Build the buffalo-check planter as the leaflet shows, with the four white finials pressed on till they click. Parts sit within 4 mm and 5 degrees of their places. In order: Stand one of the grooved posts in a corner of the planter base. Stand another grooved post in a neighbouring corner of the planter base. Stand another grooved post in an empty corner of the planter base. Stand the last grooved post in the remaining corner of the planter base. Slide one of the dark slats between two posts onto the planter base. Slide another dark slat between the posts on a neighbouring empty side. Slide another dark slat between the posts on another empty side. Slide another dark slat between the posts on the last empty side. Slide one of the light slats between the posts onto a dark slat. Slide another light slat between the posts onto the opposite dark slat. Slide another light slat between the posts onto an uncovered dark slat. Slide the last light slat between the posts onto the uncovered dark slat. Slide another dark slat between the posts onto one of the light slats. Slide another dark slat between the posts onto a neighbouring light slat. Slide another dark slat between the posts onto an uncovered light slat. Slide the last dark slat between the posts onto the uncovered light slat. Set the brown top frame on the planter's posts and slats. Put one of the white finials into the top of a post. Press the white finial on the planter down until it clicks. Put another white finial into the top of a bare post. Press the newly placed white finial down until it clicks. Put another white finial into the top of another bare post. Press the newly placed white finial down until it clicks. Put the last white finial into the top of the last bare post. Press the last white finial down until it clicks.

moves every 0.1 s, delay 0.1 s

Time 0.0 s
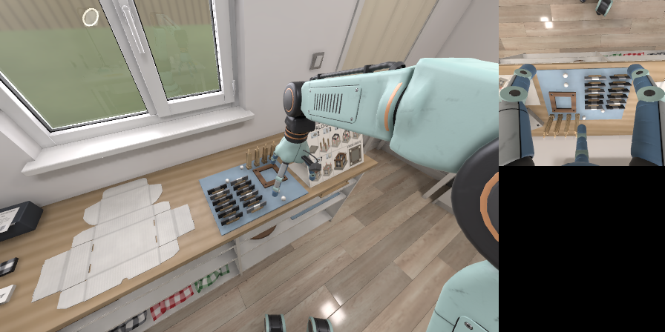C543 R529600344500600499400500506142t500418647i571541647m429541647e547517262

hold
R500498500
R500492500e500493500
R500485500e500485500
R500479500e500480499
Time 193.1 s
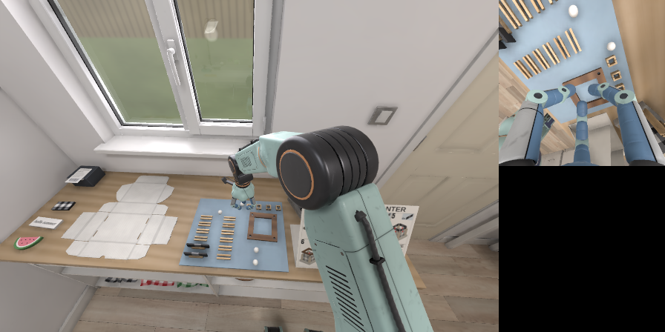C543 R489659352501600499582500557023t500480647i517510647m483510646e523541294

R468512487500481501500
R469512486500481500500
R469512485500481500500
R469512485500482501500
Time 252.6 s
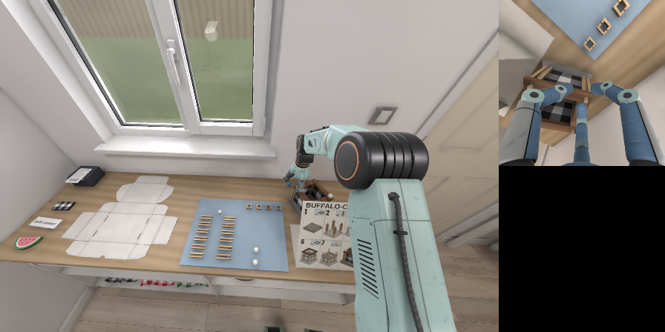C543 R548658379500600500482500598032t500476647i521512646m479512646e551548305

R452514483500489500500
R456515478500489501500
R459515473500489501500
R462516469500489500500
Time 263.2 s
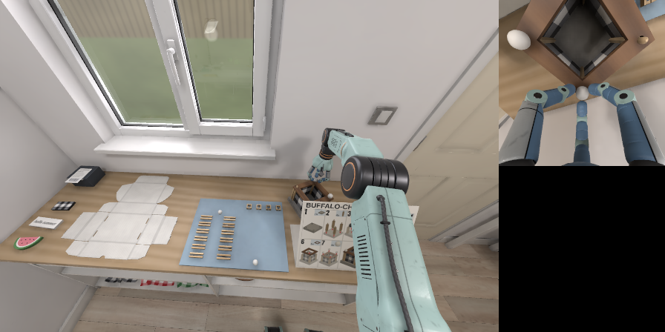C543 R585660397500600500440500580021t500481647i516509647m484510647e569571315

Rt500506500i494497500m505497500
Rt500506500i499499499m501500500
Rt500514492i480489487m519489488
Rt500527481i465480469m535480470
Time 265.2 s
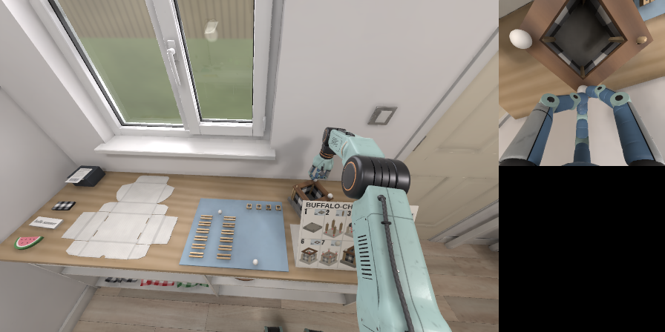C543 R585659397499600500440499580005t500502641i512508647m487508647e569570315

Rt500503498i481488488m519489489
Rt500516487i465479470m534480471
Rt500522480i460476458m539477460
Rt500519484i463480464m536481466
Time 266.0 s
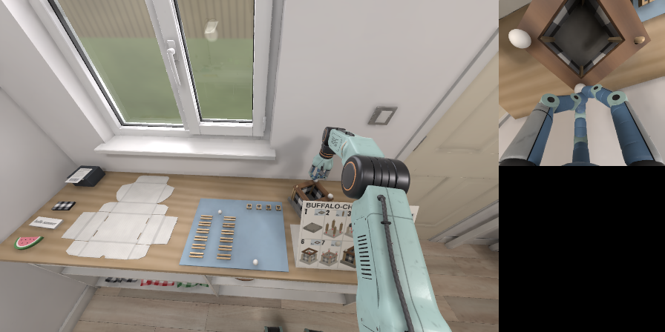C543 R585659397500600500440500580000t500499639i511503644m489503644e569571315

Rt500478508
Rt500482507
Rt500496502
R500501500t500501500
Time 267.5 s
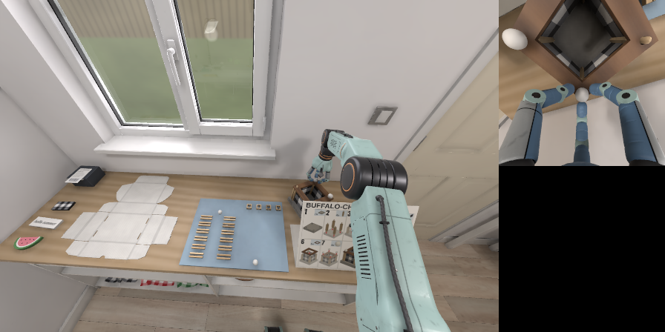C543 R585662397500600500440500580024t500481647i517510646m483510647e569572316

Rt500505500i496498500m504497500
Rt500505500i496498500m504497500
Rt500500499i498499500m500500499
Rt500503498i496497498m505497497
Rt500507496i492495495m509495495
Rt500508497i491495495m511494495
Rt500506497i493496496m508495496
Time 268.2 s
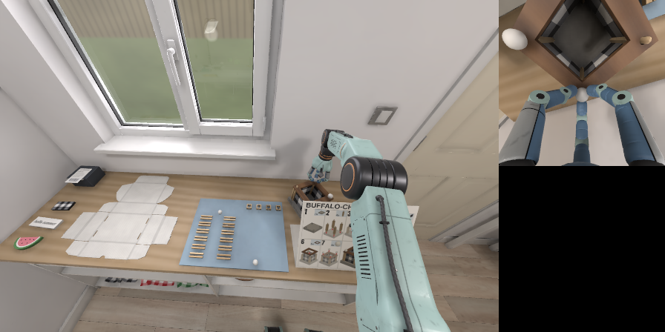C543 R585662397500600500440500580017t500484646i514508646m485509646e569572316

R500499500t500506498i494496497
R500498500
R500498500
R500498500
R500498500
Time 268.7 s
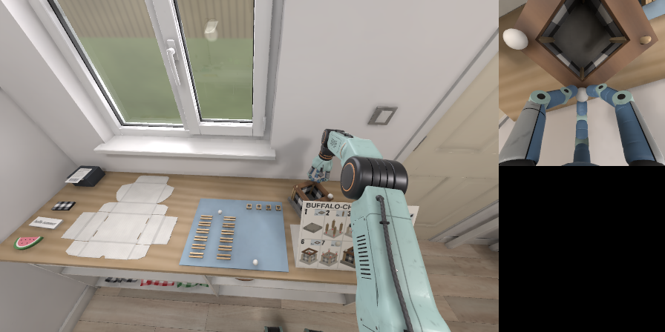C543 R585661397500600500440500580017t500484647i514508646m485509646e569572316

R500498500
hold
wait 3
R500501500
R500502500
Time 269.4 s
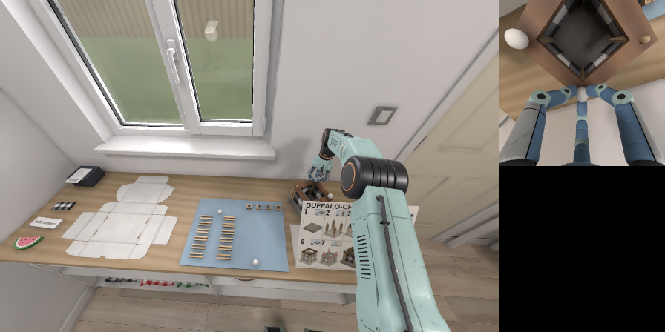C543 R585661397500600500440500580017t500484647i514508646m485509646e569572316

R500502500
R500502500
hold
hold
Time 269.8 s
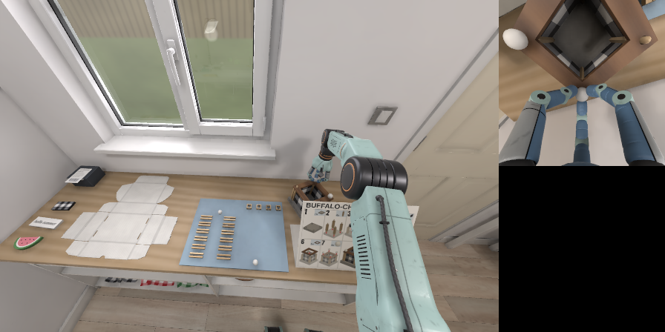C543 R585662397500600500440500580017t500484647i514508646m485509646e569572316

Rt500505498i495498498m505496498
Rt500502499i498499499m502499499
Rt500499500i501500500m499501500
Rt500497500i503501500m497502500
Rt500495500i505502500m496502500
Rt500493500i506504500m494503500
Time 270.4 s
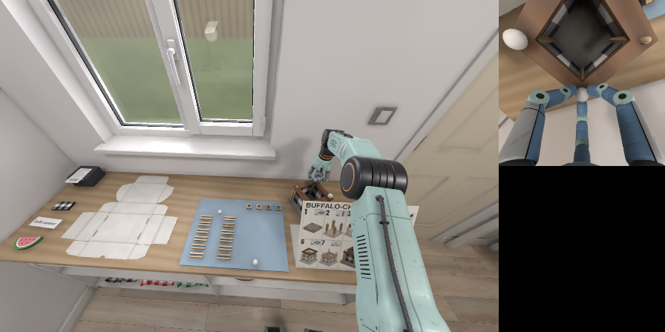C543 R585662397500600500440500580023t500481647i517509646m483510646e569572316

Rt500495500i504503500m497502500
Rm498501500
hold
hold
R500490500
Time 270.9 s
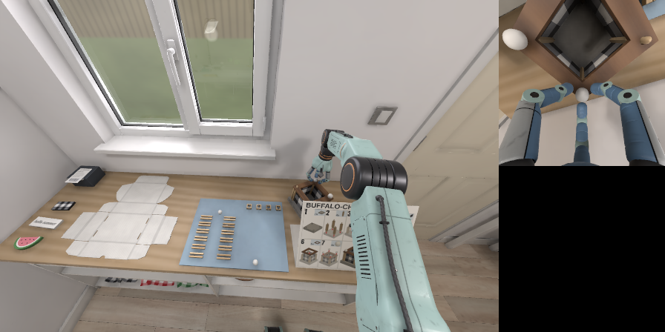C543 R585662397500600500440500580032t500476647i521512646m479512646e569572316

R499480500
R497477499
R491481497
R477487491500499500500
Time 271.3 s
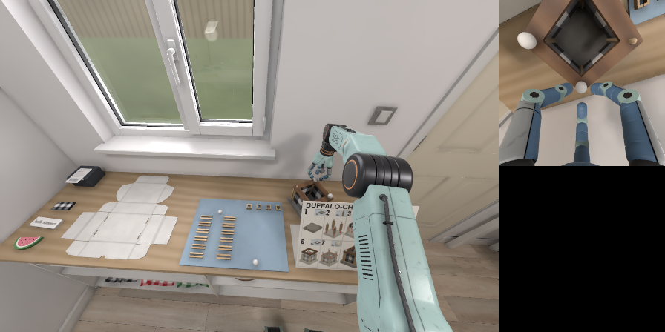C543 R583653396500600500440500580032t500476647i521512646m479512646e568567314

R464493485500497500500
R456498480500496500500
R454502477500496500500
R455504474500496500500
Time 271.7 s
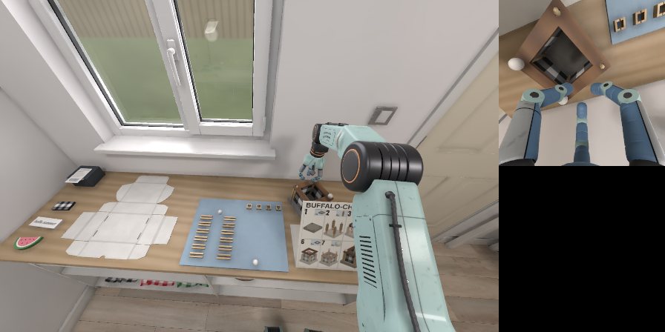C543 R566652388500600500436500577032t500476647i521512646m479512646e559554309

R457505472499496500500
R458507470499495501500
R459509469500495501500
R460509467500495500500
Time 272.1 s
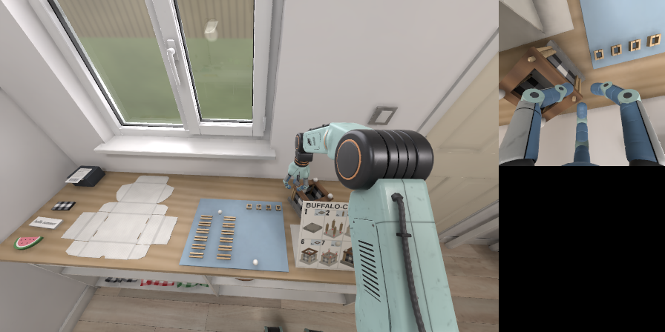C543 R548655375500600500431499573032t500476647i521512646m479512646e551544302

R462510465499496500500
R464511463499496500500
R465512462500495501500
R467512461500495501500
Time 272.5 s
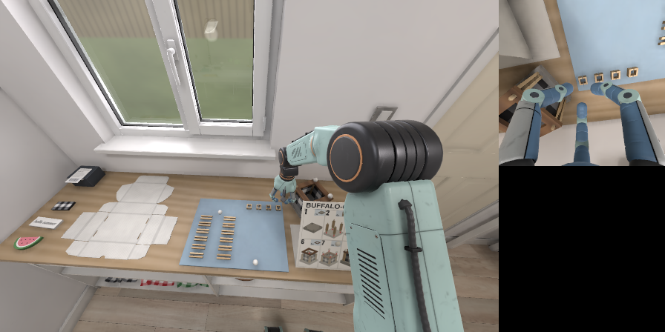C543 R532660359500600501426500568032t500476647i521512646m479512646e543538296

R469512460499496500500
R470513459499496500500
R472514458500496500500
R475515457500495500500
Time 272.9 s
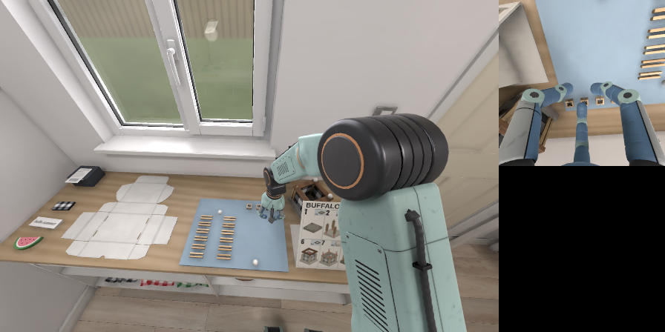C543 R519665341500600501422500563032t500476647i521512646m479512646e537534291

R476515456499495501500
R478517456499495501500
R480518455500496500500
R483520455500496500500
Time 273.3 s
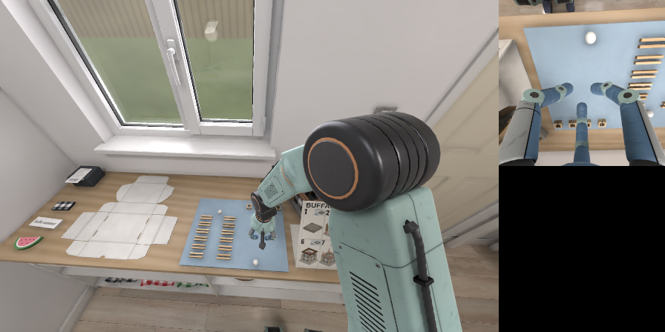C543 R509672322500600501418500557032t500476647i521512646m479512646e530532287

R486521458499496500500
R491520468
R495517480
R498511490500500501500
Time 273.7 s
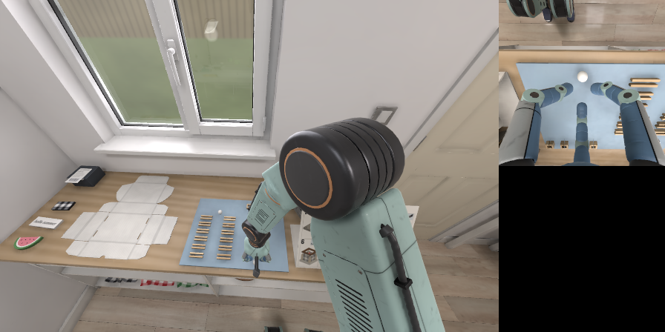C543 R505681308501600500416500554032t500476647i521512646m479512646e523535288

hold
hold
hold
hold
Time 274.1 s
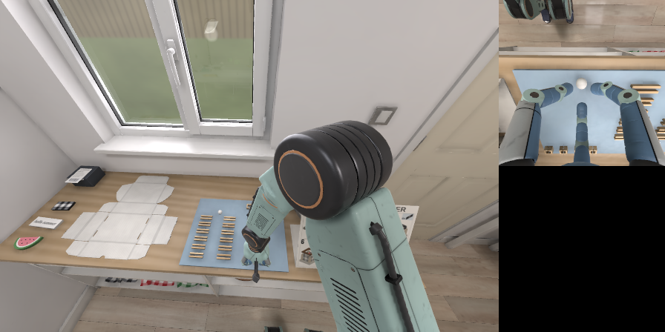C543 R505682307500600500416500554032t500476647i521512646m479512646e523536289

R500505500
R500511500
R501517500
R501519500
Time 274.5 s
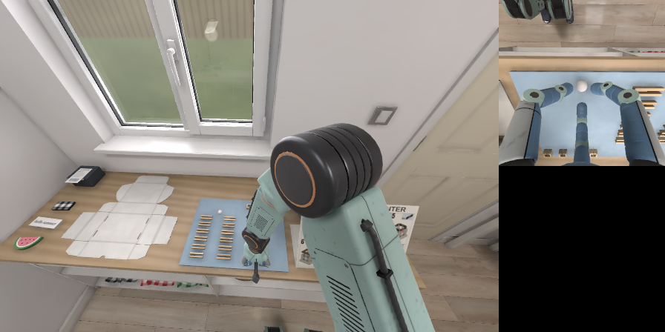C543 R505686307500600500416500554032t500476647i521512646m479512646e521539291

R501517500
R500513500
R500507500
hold
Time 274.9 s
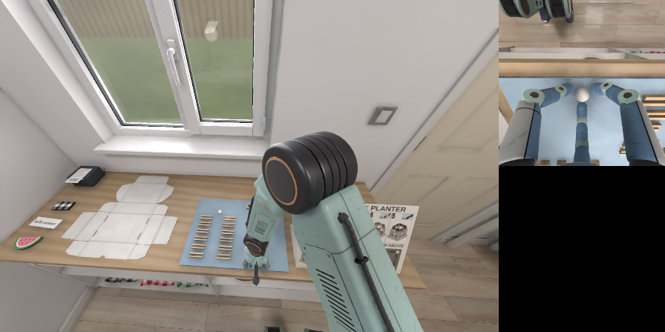C543 R505692307500600500416500554032t500476647i521512646m479512646e520544295

hold
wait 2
Rt500505500i496498500m504498500
hold
Rt500505500i496498500m504497500
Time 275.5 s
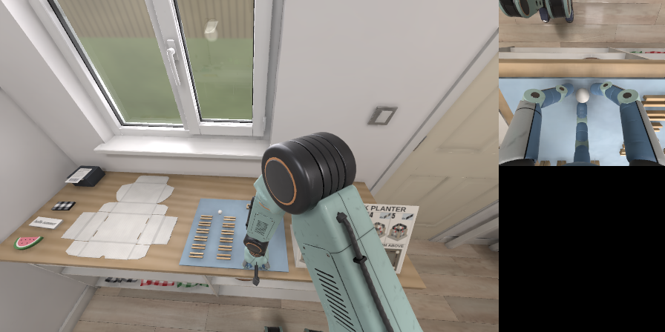C543 R505692307500600500416500554026t500479647i518511646m481511647e520544295

Rt500505500i496498500m504497500
Rt500504500i496498500m504497500
Rt500501500i498499500m502499500
Rt500505498i495496497m506497497
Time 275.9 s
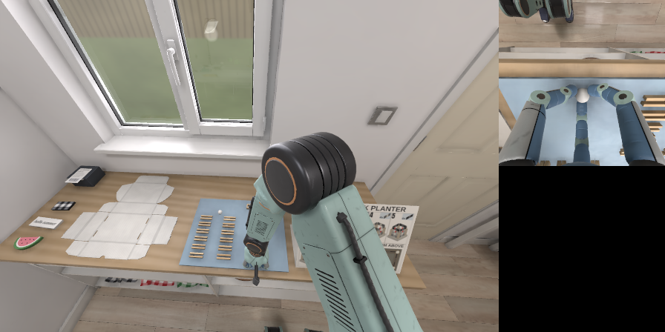C543 R505692307500600500416500554020t500483647i516510647m484509647e520544295

Rt500510495i489493493m512493493
Rt500513493i485491491m516491490
Rm515491491
hold
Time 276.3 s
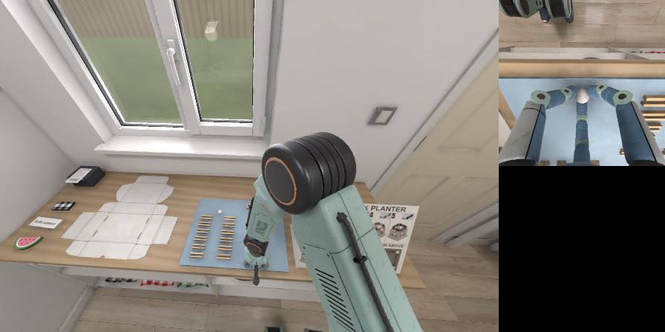C543 R505692307500600500416500554016t500485646i514508645m486508646e520544295

Rm514491492
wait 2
R500491502
R500481506
R501474518
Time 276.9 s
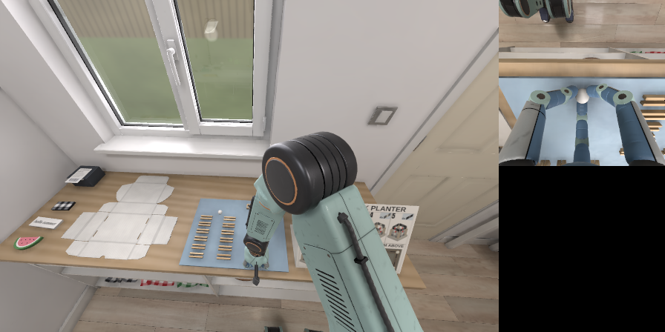C543 R506689308500600500416500554016t500485646i514508645m486508646e521541293

R501470531500501500500
R504472540
R507476546500501500500
R511479548500502500500
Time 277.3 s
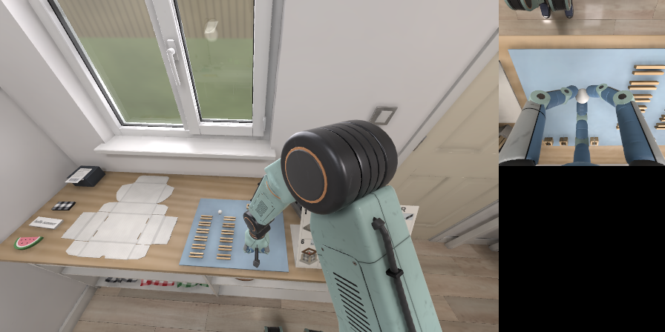C543 R507677322500600500417499555016t500485646i514508645m486508646e528536291

R514481547
R517483546500501499500
R520484546500501499500
R523485545500502500500
